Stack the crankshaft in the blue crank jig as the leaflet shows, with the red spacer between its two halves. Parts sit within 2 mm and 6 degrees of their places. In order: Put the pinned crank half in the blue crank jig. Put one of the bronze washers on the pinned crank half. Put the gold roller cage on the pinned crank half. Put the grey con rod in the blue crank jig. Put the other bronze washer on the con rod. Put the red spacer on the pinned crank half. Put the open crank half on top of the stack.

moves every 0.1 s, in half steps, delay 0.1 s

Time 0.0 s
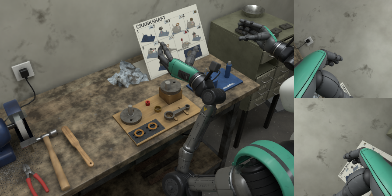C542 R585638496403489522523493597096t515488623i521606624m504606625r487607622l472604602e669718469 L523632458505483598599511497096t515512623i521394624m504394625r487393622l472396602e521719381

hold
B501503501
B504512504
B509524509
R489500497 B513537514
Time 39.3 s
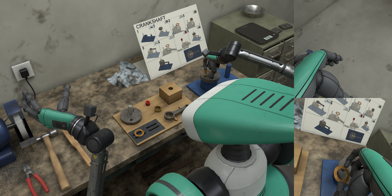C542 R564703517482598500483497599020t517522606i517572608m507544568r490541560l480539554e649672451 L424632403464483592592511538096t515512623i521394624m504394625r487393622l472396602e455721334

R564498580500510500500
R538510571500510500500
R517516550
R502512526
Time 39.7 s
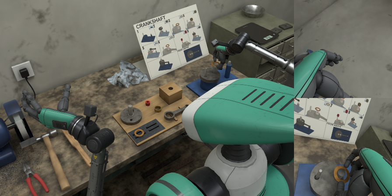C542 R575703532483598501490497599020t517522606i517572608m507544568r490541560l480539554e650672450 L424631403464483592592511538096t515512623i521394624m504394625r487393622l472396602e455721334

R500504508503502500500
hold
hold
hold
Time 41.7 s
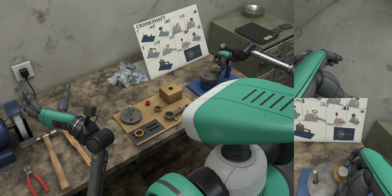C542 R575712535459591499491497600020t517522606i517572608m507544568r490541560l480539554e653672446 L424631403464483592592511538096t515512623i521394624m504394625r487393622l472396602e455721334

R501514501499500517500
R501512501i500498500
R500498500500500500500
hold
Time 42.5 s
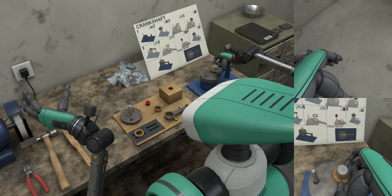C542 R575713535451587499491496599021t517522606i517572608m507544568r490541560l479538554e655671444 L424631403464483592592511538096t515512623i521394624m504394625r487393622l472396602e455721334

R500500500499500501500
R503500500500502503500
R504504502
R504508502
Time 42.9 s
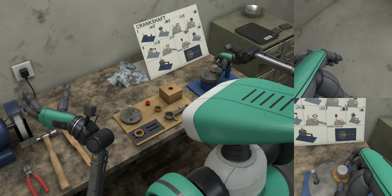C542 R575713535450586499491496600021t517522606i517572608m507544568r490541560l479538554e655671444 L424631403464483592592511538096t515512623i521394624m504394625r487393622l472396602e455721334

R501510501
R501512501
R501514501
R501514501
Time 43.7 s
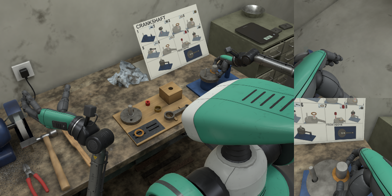C542 R576716535450586499491496600021t518522606i517572608m507544568r490541560l479538554e655671444 L424631403464483592592511538096t515512623i521394624m504394625r487393622l472396602e455721334

hold
hold
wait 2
Ri500499500
Rt501500500i500499500
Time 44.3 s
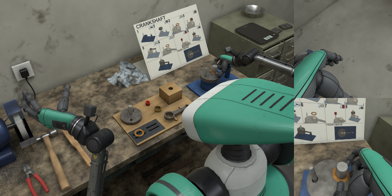C542 R576716535450587499492496600021t517522606i517572608m507544568r490541560l479538554e655671444 L424631403464483592592511538096t515512623i521394624m504394625r487393622l472396602e455721334

Rt500499500i500501500
Rt500498500i500502500
Rt499497500i500503500
Rt498496501i500504500
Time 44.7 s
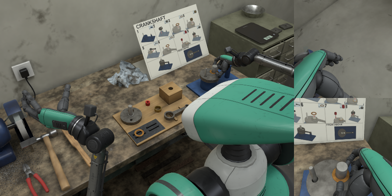C542 R576716535450586499491496600022t518521606i517573608m507544568r490541560l479538554e655671444 L424631403464483592592511538096t515512623i521394624m504394625r487393622l472396602e455721334

Rt498492504i499507503m500500502r500500502l500500501
R500500500t497491504i498505502m500500504r500499503l500500502
Rt497492504m500500505r500498503l500501504
Rt496493503r500499503
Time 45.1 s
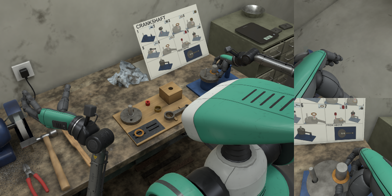C542 R576716535450586499492496600031t517515608i516580611m507544570r490541562l479538555e655671444 L424631403464483592592511538096t515512623i521394624m504394625r487393622l472396602e455721334

R501498499m500500502l500501503
R507484499t496494502r500500502
R513472499r500500502
R514464501t500500499
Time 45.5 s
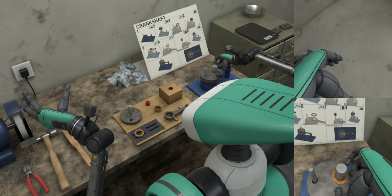C542 R576714535450587498491497600037t514510611i515580610m507544574r490540565l479539559e655671444 L423632403464483592592511538096t515512623i521394624m504394625r487393622l472396602e455721334

R510470499t502504498
hold
Rt501503499
hold
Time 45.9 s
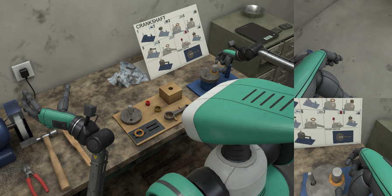C542 R578709535450586499491496600035t515512610i515580610m507544574r490540566l479539560e656670443 L424631403464483592592511538096t515512623i521394624m504394625r487393622l472396602e455721334

hold
Rt501500501i500501502
Rt502496507i499507508
Rt503488513i499516513
Rt498480512i500520510
Rt498481506i501515504
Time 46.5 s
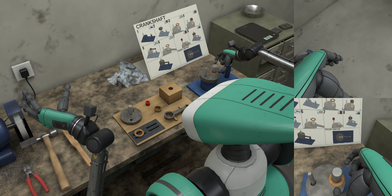C542 R578709535450586499491496600043t517508617i514590620m507544574r490540566l479539560e656670443 L424631403464483592592511538096t515512623i521394624m504394625r487393622l472396602e455721334

Rt499489501i501505501
Rt500496500i501502500
Rt500497500
hold
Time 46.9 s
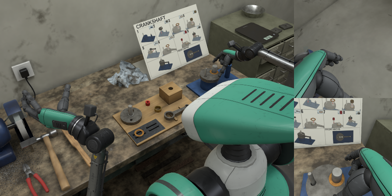C542 R578709535450586499491496600069t516489624i515604624m507544574r490540566l479539560e656670443 L424631403464483592592511538096t515512623i521394624m504394625r487393622l472396602e455721334

R500498500t500504501i500499500
R507486499t500510501i500494501
R514470495t500515501i500489501
R497466479499504501500t500513500i500485501
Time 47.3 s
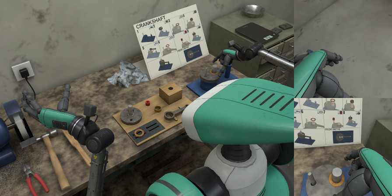C542 R578708535450586499491496600065t515493624i515602625m507544574r490540566l479539560e656670442 L424632403464483592592511538096t515512623i521394624m504394625r487393622l472396602e455721334

R461476455499508501500t500512500i500487500
R433492440499510501500t500513500i500488500
R417502435499510501500t500507500i500489500
R412508434499510501500t500505500i500495500
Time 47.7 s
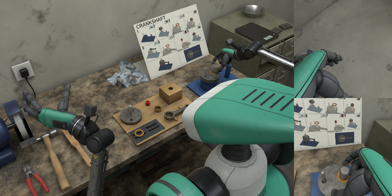C542 R573703528449586501496497600039t515510624i515585625m507544574r490540566l479539560e657669441 L424631403464483592592511538096t515512623i521394624m504394625r487393622l472396602e455721334

R410510436499510501500t499500500
R412510434499510501500t500508499i500492499m500500499r500501498l500500499
R412510434499510501500t501517497i501482497m500500497r500500497l500500497
R412508434499510501500t502525495i502476495r500500497l501500497
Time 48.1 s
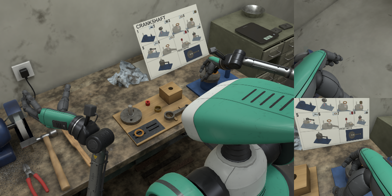C542 R555705514449586504503498600030t515516624i515578625m507544573r490540566l479539559e654671446 L424632403464483592592511538096t515512623i521394624m504394625r487393622l472396602e455721334

R410510436499510501500t499494501i499506501m500500502r500500502l500500501
R412510434499512501500t499486503m499500502r500500502l500500502
R412510434499512501500m499500502e423526561
R413512436499510501500m500500501l500500501
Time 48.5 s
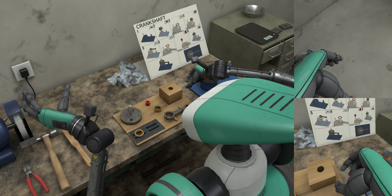C542 R536707501448585507511499599021t515522624i515572625m506544573r490540565l479539559e643676457 L424631403464483592592511538096t515512623i521394624m504394625r487393622l472396602e455721334

R413516439499510501500
R420532449499510501500
R431550463499508501500
R450556481499506501500
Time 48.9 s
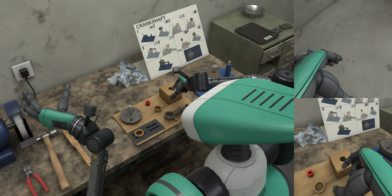C542 R519711489448585510519500598029t515516625i515577625m506543574r490540566l478539559e624682468 L423631403464483592592511538096t515512623i521394624m504394625r487393622l472396602e455721334

R471548492500504500500
R487530498
hold
R500502500
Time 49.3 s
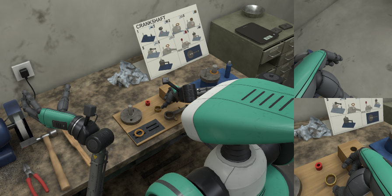C542 R511721486448585511522500598029t515516625i515577625m506543574r490540566l478539560e615687470 L423632403464483592592511538096t515512623i521394624m504394625r487393622l472396602e455721334

hold
hold
R491510503
R479522503500502500500e480504505
R472534502
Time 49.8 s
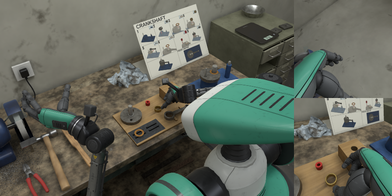C542 R511722487448585511522500598029t515516625i515577625m506543574r490540566l478539560e614688470 L424631403464483592592511538096t515512623i521394624m504394625r487393622l472396602e455721334

R472536502
R480536502
R487530504
R493520501
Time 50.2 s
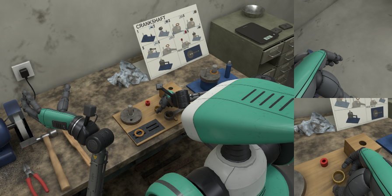C542 R505729487449585512523500597029t515516625i515577625m506543574r490540566l478539560e609690470 L423632403464483592592511538096t515512623i521394624m504394625r487393622l472396602e455721334

hold
R500500500
hold
Rt499503499i500499500
Rt500507499i501495500
Rt500506500
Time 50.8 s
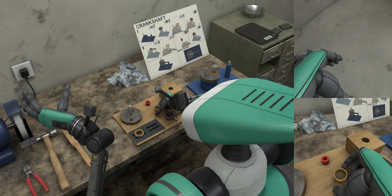C542 R505732487449585512523500597028t515517625i515577625m506543574r490540566l478539560e608692470 L424631403464483592592511538096t515512623i521394624m504394625r487393622l472396602e455721334

Ri500495500
Rt500503500i500496500
Rt500504500i500496500
Rt500504500i500496500
Rt500502500i500497500
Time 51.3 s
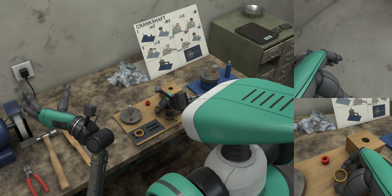C542 R505732487449585512523500597018t516523625i515570625m506543574r490540566l478539560e608692470 L424632403464483592592511538096t515512623i521394624m504394625r487393622l472396602e455721334

Rt500507498i501492498m500500498r500501499l501500498
Rt500512497i501488497m500500497r500500497
Rt500508498i501492498m500500497l501500497
Rt500505499i500496499m500500497r500500497
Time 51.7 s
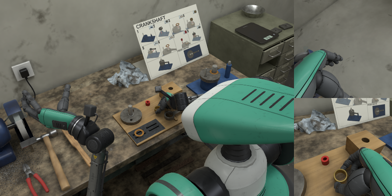C542 R505732487449585512523500597016t515525624i515569625m507544572r491540564l479539558e608692470 L423632403464483592592511538096t515512623i521394624m504394625r487393622l472396602e455721334

Rm500500497r500500497l500500498
Rm500500497l500500498
Ri501495499m500500497r499501497l500501498
hold
R500484500m500501498l500501499
R500460500
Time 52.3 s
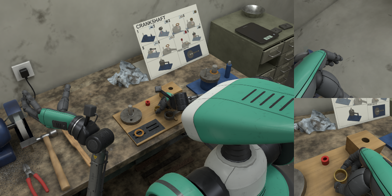C542 R505732487449585512523500597017t515524624i515569625m507544567r490541559l479540554e608692470 L423632403464483592592511538096t515512623i521394624m504394625r487393622l472396602e455721334

R506430503
R517408506e513464505
R536402518e534456501
R557410532r500501499l500500499e557456494
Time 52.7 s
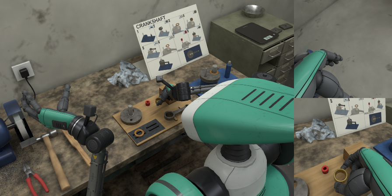C542 R507717489448585512523500597017t515524624i515569625m507545566r490541559l478541554e609687471 L423632403464483592592511538096t515512623i521394624m504394625r487393622l472396602e455721334

R578432542m500500499l500501499
R590454550r500501499
R599474553
R601482556
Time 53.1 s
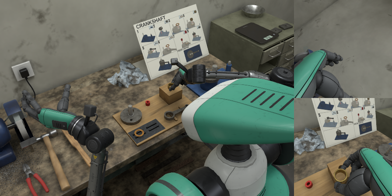C542 R523704498448585512523500597017t515524624i515569625m507545565r490542558l478541553e624680468 L424632403464483592592511538096t515512623i521394624m504394625r487393622l472396602e455721334

R601484556
R601484556
R601484556
R601484556t501505499
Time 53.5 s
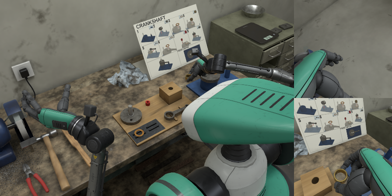C542 R543701509448585512523500597017t515524624i515569625m507545565r490542558l478541553e643675457 L424632403464483592592511538096t515512623i521394624m504394625r487393622l472396602e455721334

R601484556
R601484556
R598488559e534492457
R591496560e522496468
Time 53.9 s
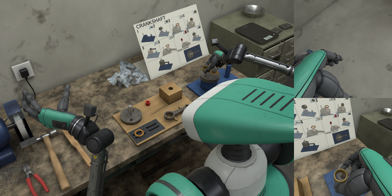C542 R564698521448585512523500597017t515524624i515569625m507545565r490542558l478541553e654670445 L424631403464483592592511538096t515512623i521394624m504394625r487393622l472396602e455721334

R569504553
R545512543t501507499i501493499
R522510526500500500500m500500499r500501499l500500499
R508504512t501505499i500495499
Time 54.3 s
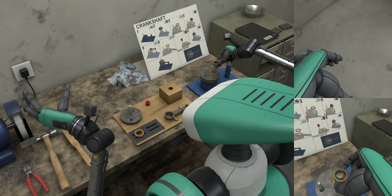C542 R577699531448585512522500597017t516525624i516569625m507545565r490542558l478541553e657669441 L424631403464483592592511538096t515512623i521394624m504394625r487393622l472396602e455721334

R501500501m499500500l501500500
Rm500500501r500500501
hold
hold
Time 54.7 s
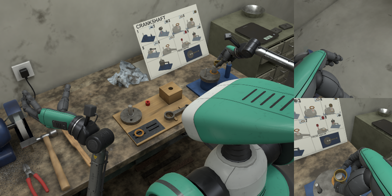C542 R577699532448585512522500597017t516524624i515569625m506545565r490543558l479541552e657669441 L424631403464483592592511538096t515512623i521394624m504394625r487393622l472396602e455721334

R499500501
R498502504
R496504507
R494506508
R494506508
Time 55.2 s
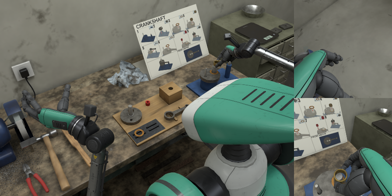C542 R577700533448585512522500597017t516524624i515569625m507545565r490543558l479541552e657669442 L424631403464483592592511538096t515512623i521394624m504394625r487393622l472396602e455721334

R494506508
R496506507
R498506504
R500508500
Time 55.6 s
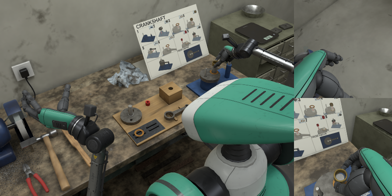C542 R576701534448585512522500597017t516524624i515569625m507545565r490543558l479541552e656670443 L424632403464483592592511538096t515512623i521394624m504394625r487393622l472396602e455721334

R500510500t499504499
R500512500
R500512500t500506499i501494499
R499512499
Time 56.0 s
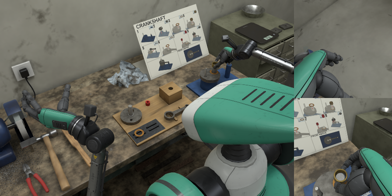C542 R576704535448585512522500597018t515524624i515569625m507545565r490543558l479541552e655670443 L424631403464483592592511538096t515512623i521394624m504394625r487393622l472396602e455721334

R500512500
R501510499
R501510499
R500510500
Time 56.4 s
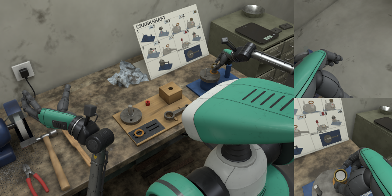C542 R576706535448585512522500597017t515524624i515569625m507545565r490543558l479541552e656670443 L424632403464483592592511538096t515512623i521394624m504394625r487393622l472396602e455721334

R500512500
R500512500
R501512499
R501512499
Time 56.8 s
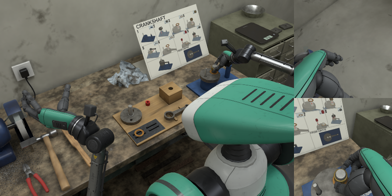C542 R576709535448585512522500597017t515525624i515569625m507545565r490543558l479541552e656670443 L424631403464483592592511538096t515512623i521394624m504394625r487393622l472396602e455721334

R500510500
R500510500
R500510500
R501510499
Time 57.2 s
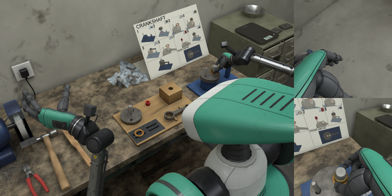C542 R576711535448585512522500597017t515525624i515569625m507545565r490543558l479541552e656670443 L424632403464483592592511538096t515512623i521394624m504394625r487393622l472396602e455721334

R500506500
hold
R500504500t500507499i501492498
Rt500509498i501491498m500500499r500500499l500500499
Rt500507499i501493499
Rt500502500i500498500m500500499l501500500
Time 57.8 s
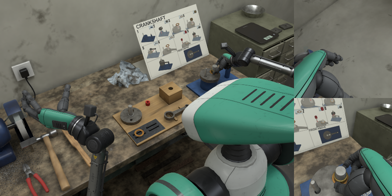C542 R576712534448585512522500597017t516525624i515569625m507545564r490543557l478541552e656670443 L424632403464483592592511538096t515512623i521394624m504394625r487393622l472396602e455721334

Rt500499500i500501500m500500501r500500501l500500501
Rt500498500i500502500m500500501
Rt500498500i500502500
Rt500497500i500503500
Rt499493500i500507500m500500502r500499501l501499501
Rt499492500i500508500m500499505r500500503l500500502
Rt498493500i499506500m500499507r500501504l501498503
Rt498494500i500501500r500501504l500498503
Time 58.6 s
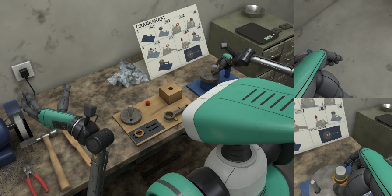C542 R576712534448585512522500597026t516519624i516577625m507544567r490542559l478541554e656670443 L424631403464483592592511538096t515512623i521394624m504394625r487393622l472396602e455721334

Ri500499500m500500504r500500502l500499504
Rt497496500r499499502
hold
Rr500499501l501500501
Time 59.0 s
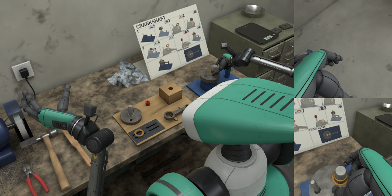C542 R576712534448585512522500597030t516515624i515578625m507544574r490542564l478539558e656670443 L424631403464483592592511538096t515512623i521394624m504394625r487393622l472396602e455721334

Rr500499501
R501496499t498502500i500497500r500498502
R507478496t499505500i500495500
R510454490500496500500
R498430472501488499500t501504500i500496500
R479426451500480497500t500504500i499496500
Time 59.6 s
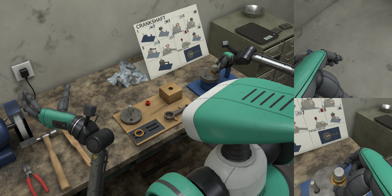C542 R577708534448585511522500598025t515518624i515573625m507544574r490540566l479539559e656669442 L423632403464483592592511538096t515512623i521394624m504394625r487393622l472396602e455721334

R453446432500470494500i500497500
R431474422500464494500t500504500i500498500
R417492419500462494500t500502500i500497500
R414498419500462494500t501507499i501491498m500500498r500501498l500500499
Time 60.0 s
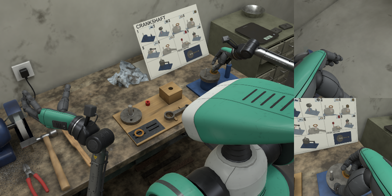C542 R569697521449586502503499600019t515522624i515570625m507544574r490540566l479539559e658668440 L424631403464483592592511538096t515512623i521394624m504394625r487393622l472396602e455721334

R414500419500460494500t500501500i500499500m499500501r501500500l500500501
R415502418500460494500i500503500l500500501
R415502418502460496500i499505501r500500501
R417510419502462496500
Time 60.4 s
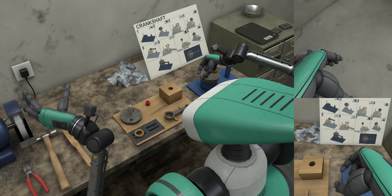C542 R551697504454588490476499597015t515525624i516567625m506543574r490540566l479539560e654670445 L424631403464483592592511538096t515512623i521394624m504394625r487393622l472396602e455721334

R419528425500464494500
R427552434500466494500
R442576450500472497500
R460584466500480497500
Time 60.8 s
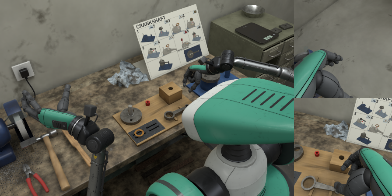C542 R535703488462590479452500588017t515524624i515569625m506544575r490540566l479539560e647673453 L423631403464483592592511538096t515512623i521394624m504394625r487393622l472396602e455721334

R479574481500486500500
R492552491500492500500
R499526499
R499508499
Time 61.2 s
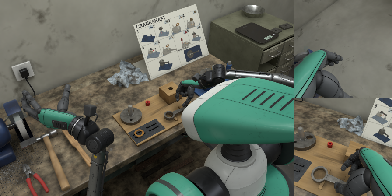C542 R530718483466591475442500582017t515524624i515569625m506544575r490540566l479539560e644676455 L423632403464483592592511538096t515512623i521394624m504394625r487393622l472396602e455721334

hold
hold
R493514496500502500500
R485528490501504501500
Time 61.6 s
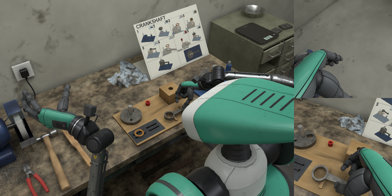C542 R529719483466591475442500582017t515524624i515569625m506544575r490540566l479539560e644677455 L423631403464483592592511538096t515512623i521394624m504394625r487393622l472396602e455721334

R482540487500504500500
R485538487500504500500
R489534491
R493528493e494502505
